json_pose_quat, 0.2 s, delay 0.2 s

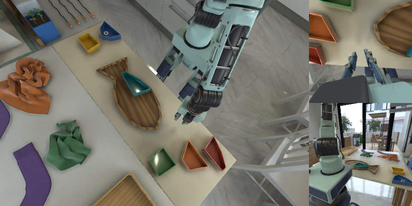R 365 261 892, 0 -3 -100, 36 -93 3, 30. Base. Camera 652 284 1576, -32 -23 -92, -76 65 10
{"arm": {"position": [0.365, 0.261, 0.892], "rotation": [0.017, 0.983, 0.184, -0.001], "gripper": 0.030}, "base": [0.000, 0.000, 0.000]}

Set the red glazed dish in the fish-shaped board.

{"arm": {"position": [0.341, 0.372, 0.892], "rotation": [0.010, 0.948, 0.319, 0.000]}}
